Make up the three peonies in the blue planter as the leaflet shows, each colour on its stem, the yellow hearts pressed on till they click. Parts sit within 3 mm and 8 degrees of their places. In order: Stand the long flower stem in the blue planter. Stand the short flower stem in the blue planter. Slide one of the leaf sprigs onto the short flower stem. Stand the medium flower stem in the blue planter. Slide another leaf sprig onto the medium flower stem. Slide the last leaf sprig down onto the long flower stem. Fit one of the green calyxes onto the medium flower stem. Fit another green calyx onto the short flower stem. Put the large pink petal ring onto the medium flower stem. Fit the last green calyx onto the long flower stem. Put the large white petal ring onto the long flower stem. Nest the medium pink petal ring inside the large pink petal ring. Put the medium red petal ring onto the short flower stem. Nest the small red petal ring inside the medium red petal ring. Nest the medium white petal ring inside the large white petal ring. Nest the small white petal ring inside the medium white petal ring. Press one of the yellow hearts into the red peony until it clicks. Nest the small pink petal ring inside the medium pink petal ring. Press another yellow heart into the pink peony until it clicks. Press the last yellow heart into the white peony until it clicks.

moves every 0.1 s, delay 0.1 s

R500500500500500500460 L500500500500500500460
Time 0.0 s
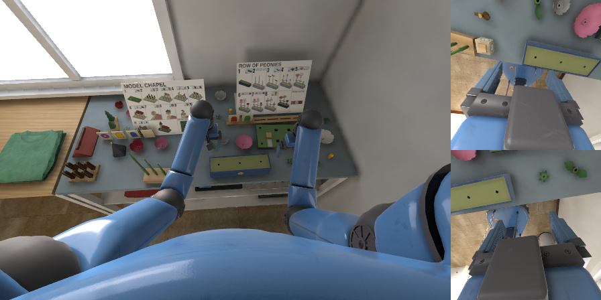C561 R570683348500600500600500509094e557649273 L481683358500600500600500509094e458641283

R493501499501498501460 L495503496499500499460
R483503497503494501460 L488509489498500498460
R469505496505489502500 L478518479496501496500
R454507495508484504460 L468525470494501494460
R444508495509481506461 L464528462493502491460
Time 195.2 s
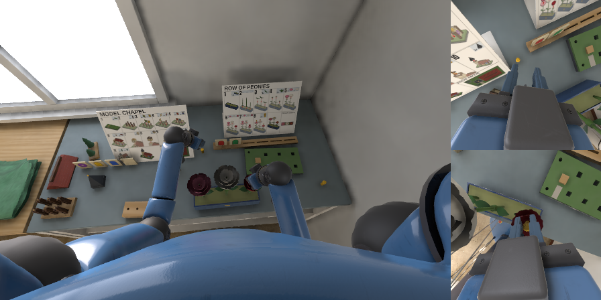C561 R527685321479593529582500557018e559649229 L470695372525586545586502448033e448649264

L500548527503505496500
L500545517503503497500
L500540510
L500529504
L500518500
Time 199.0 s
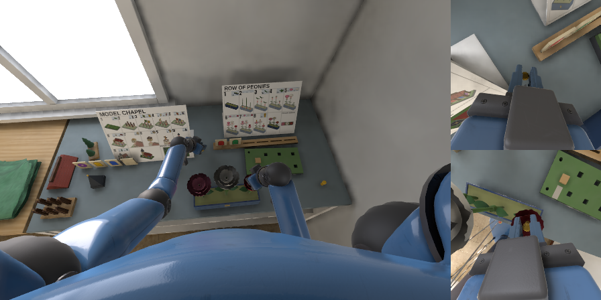C561 R527687321479593529582500557027e559649228 L471723382533582547581500442018e448643281

R500500500 L509456474499505497500
L509455469499507497500
L508454465499508497500
L506454461500508498500
R500498500 L505455460501509499500
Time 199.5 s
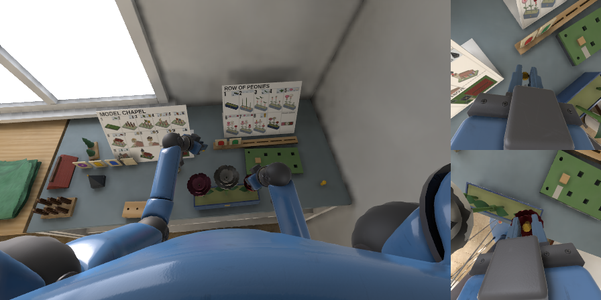C561 R527687321479593529582500557026e559649228 L475698367541581542575496434018e447650263

R500490499 L504457458501510499500
R501483500500500500507 L503459456501510499500
R504483502500501500500 L501462454501511500500
R510488503499502500500 L501465452502511501500
R525495505496504502500 L501469449502512502500
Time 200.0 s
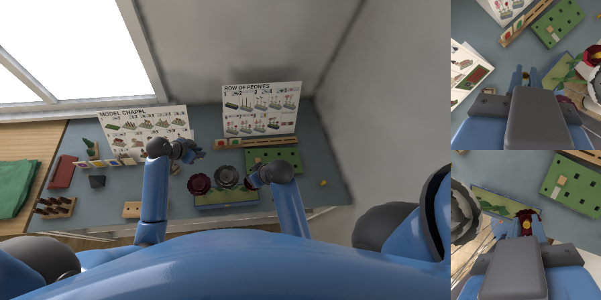C561 R528681321479593529582500557026e559649230 L476675344548580536563497422018e446652246

R541501508495507504500 L501474448501512502500
R551509509495508506500 L502484453500512502500
R556516509496509508500 L503493460499511502500
R557521509499509509500 L503501473498507501500
R557525509501508508500 L502506485498504500500
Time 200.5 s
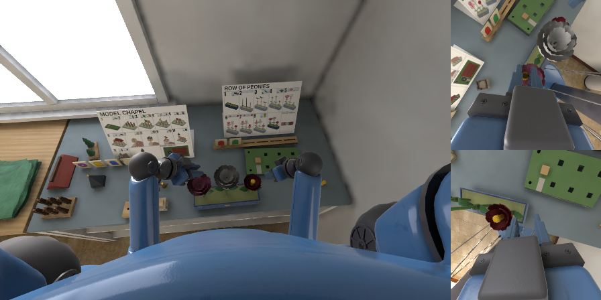C561 R550683325473593525588513546033e550651236 L477663318551581528546501411018e446651231

R556527510504508506500 L501506494499503500500
R555529510506508505500
R555531510507507503500 L500500500
R555531510508507501500
R556531509508507498500
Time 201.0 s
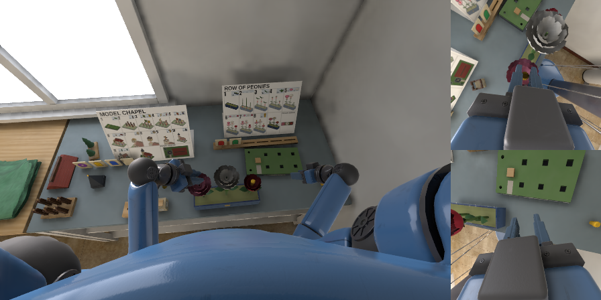C561 R581698330466586537591522535033e550652247 L477665314552582524542500409018e446651227

R557531508508506496500
R557531508507505494500
R556530507506505492500
R550526506505504491500
R542521504503502491500
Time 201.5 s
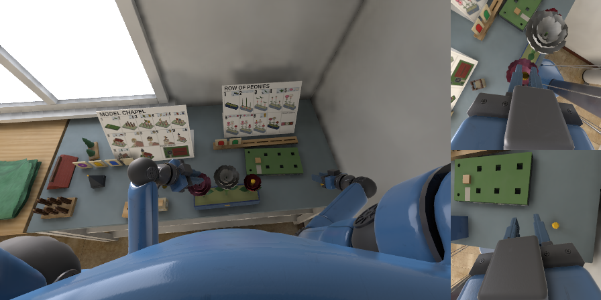C561 R612715335476582552595511528033e563651258 L477665314552582524542500409018e446651227

R529516503502501493500
R517511502501501495500
R507505501
hold
R500501500
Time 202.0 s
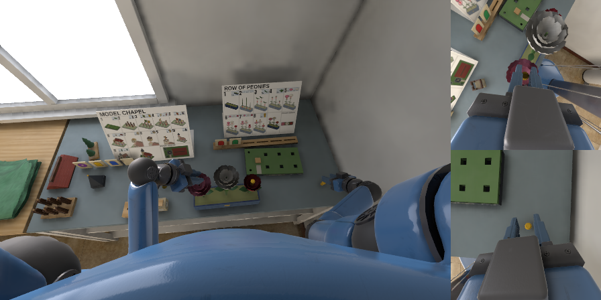C561 R626723336485582556597500526033e571650262 L477665314552582524542500409018e446651227

hold
R500500500
R500501500 L500501500
R500510499 L501508500
R500518499 L501514500
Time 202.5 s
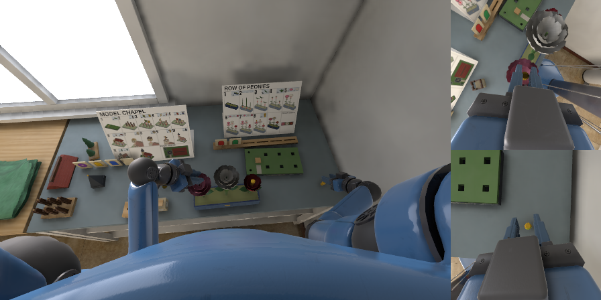C561 R626723336485582555597500526033e571650263 L477665314552582524542500409018e446651227

R500519500 L501514500
R501515500500500500467 L500512500
R500508499 L500509500
L500507500
R500500500
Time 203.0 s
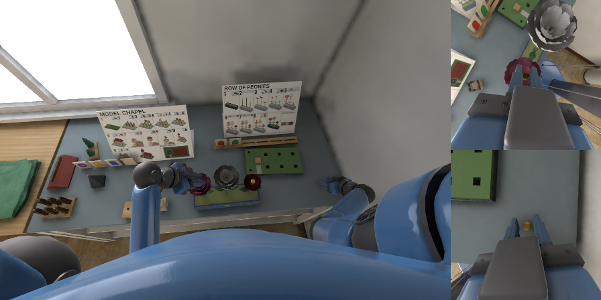C561 R626731336485582555597500526033e574649264 L478672314552582524542500409018e445650224

L499501500
hold
hold
hold
hold
R500487500 L500502500
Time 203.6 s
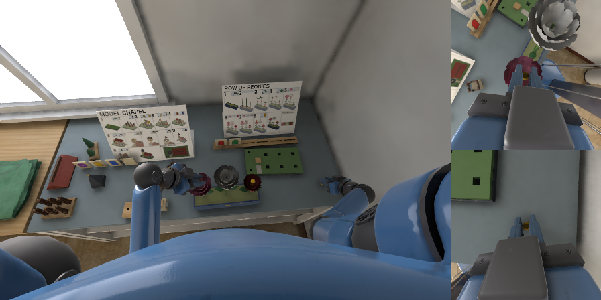C561 R626731336485582555597500526018e574649265 L478673314552582524542500409018e446650224

R499473500 L500505500
R492459499499499501500 L500507499
R483449497499498502500 L499508499
R472447496498497502500 L499511499
R461450496497495503500 L500512500
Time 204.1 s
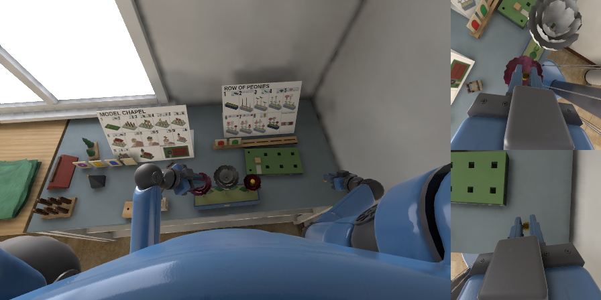C561 R623715336484582554596501526018e566651260 L477675314553581525541501409018e445650224

R453455496496494504500
R448460496496493504500 L499510500
R445464496496491503500 L499505499
R443466495496490503500 L500500499
R442468494497489503500 L500497500
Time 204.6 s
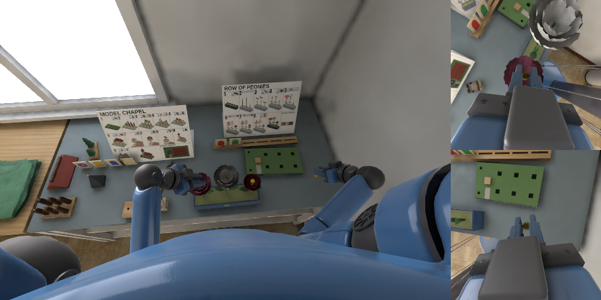C561 R597690333475585546593507537018e554652252 L477675314553581525542501409018e446650224

R441470494497488502500 L500494500
R440471493498486501500 L500494499
R440471492499485500500
R440472493500485500500
R440472494501484500500
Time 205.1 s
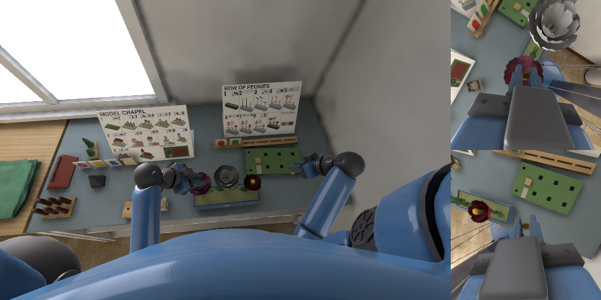C561 R566673329465587535582510556018e549652244 L478673314552582524542500409018e446650224

R440472495503483499500
R440472495504482499500
R440472494506482501500
R440473493507482502500
R439475491507481502500
